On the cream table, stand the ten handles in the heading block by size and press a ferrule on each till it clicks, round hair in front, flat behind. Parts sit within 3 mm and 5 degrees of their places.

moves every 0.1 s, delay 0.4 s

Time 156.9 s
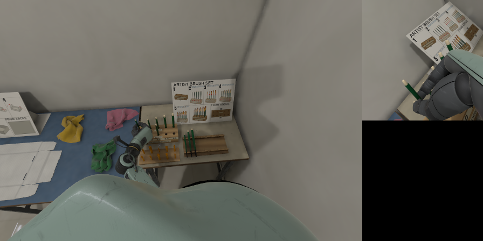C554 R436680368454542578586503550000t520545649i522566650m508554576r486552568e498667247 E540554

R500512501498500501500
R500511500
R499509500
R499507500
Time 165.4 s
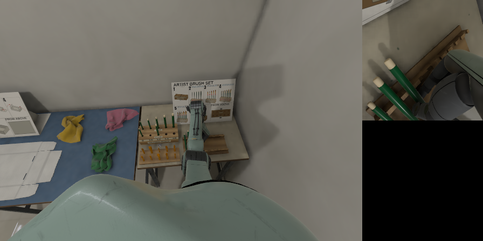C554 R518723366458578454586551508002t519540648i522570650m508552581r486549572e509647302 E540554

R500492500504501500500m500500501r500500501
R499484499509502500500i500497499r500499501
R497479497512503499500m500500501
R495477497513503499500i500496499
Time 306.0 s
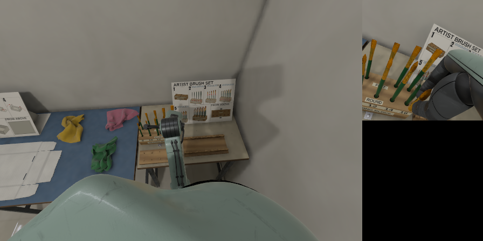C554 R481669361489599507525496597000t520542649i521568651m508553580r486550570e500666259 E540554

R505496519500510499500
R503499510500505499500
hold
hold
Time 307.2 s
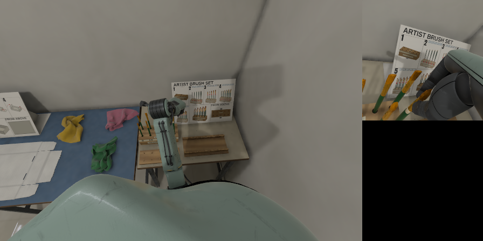C554 R484665374493599510553495585000t520542649i521568651m508553580r486550570e495662274 E540554

hold
hold
R501502499
R502504499
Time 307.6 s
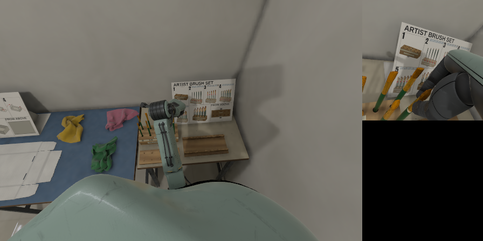C554 R484667374493599510553495585000t520542649i521568651m508553580r486550570e495662273 E540554

R502505499
R501505499501500501500
R501504500
R501503500
R500502500
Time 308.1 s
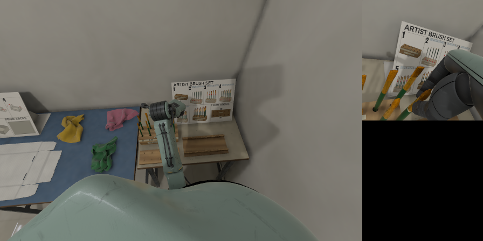C554 R485668374493599510553495585000t520542649i521568651m508553580r486550570e495662272 E540554

hold
hold
hold
Rt500504499i501495499
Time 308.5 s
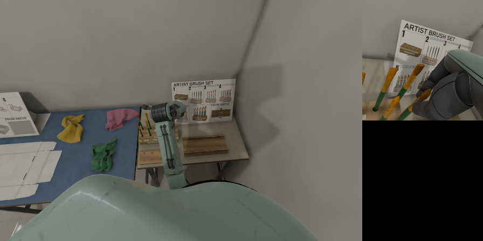C554 R485669374492599511553495585000t520542649i521568651m508553580r486550570e496663270 E540554

Rt500499500i500499500
Ri500501500
Rt500499500
Ri500501500
Rt500499500i500501500
Rt500495500i499505499m500500501
Rt500493500i499508499m500500503r500499504
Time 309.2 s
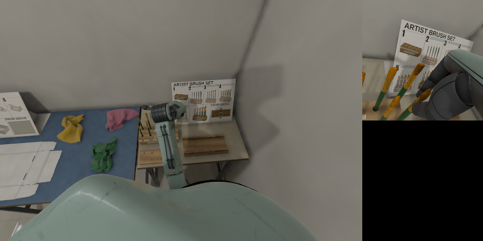C554 R485670374492599511553495585002t520541649i521570651m508553580r486550570e496663270 E540554

Rt500495499i499506499m500501505r500499507
Rt500499500m500501505r500499507
Rt500501500m500501504r500500505
Ri500499500
R500496500t500501500m499500502
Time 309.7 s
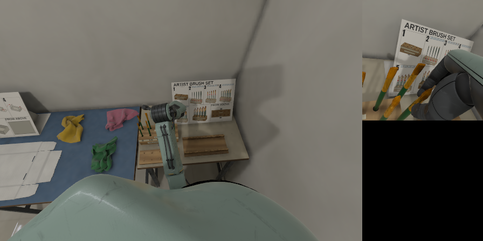C554 R485670374492599511553495585010t519535649i521576650m508553582r486549573e496663270 E540554

R500490500r500500501
R500480500m500499502
R500470500
R501463495
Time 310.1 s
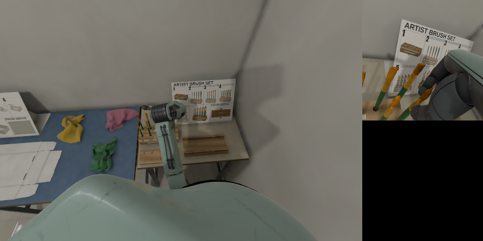C554 R485670374492599511553495585011t519535649i521577650m508554587r486549579e496663271 E540554

R502461487500500501500m500500501
R503473477500498503500t500497500i500503500
R504494466501496506500t500494500i499506500
R505513462502495508500t500491500i499509500
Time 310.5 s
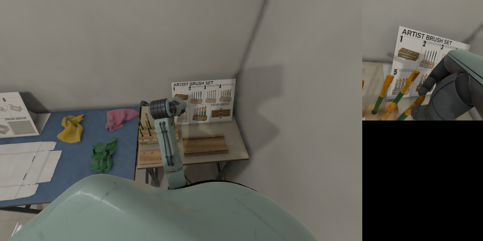C554 R485659374492599511553495585010t519536649i521576650m508553589r486549580e494660277 E540554

R505527465502495508500
R504534469502495508500
R503535472502495508500
R503531477501496507500
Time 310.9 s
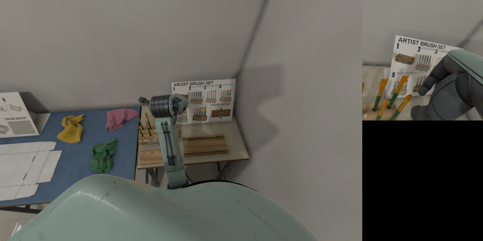C554 R486651362485598513550496587016t519532649i520580650m508553589r486549580e498663269 E540554

R502522483501497505500
R501512490
R501505497
hold
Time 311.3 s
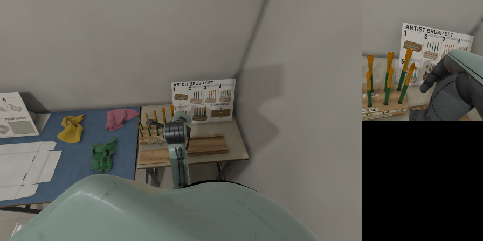C554 R487665349472595514544499590024t519527649i520585650m508553589r486549580e503667244 E540554

R500500500
hold
hold
hold
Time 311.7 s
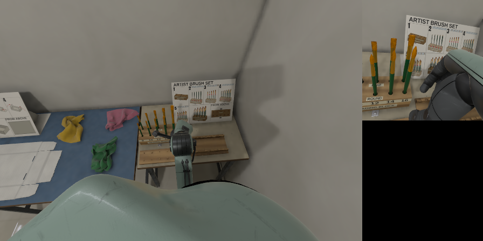C554 R487670346469594514542500591024t519527649i520585650m508553589r486549580e504667238 E540554

hold
hold
hold
R500500500
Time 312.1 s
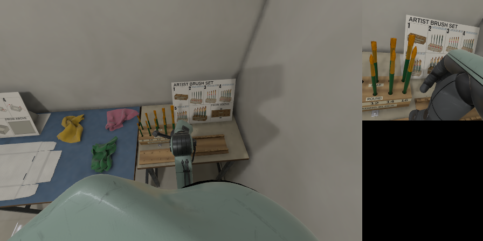C554 R487670346469594514542500591024t519527649i520585650m508553589r486549580e504667238 E540554

hold
hold
hold
hold
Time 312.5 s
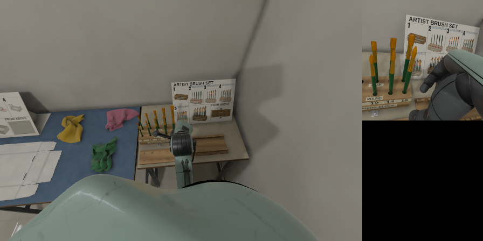C554 R487670346469594514542500591024t519527649i520585650m508553589r486549580e504667238 E540554

hold
hold
hold
hold
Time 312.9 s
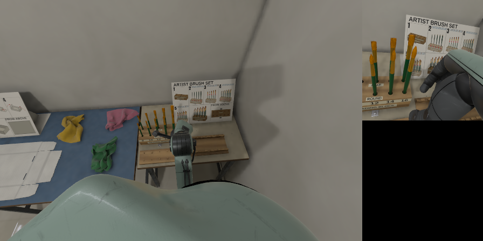C554 R487670346469594514542500591024t519527649i520585650m508553589r486549580e504667238 E540554

done
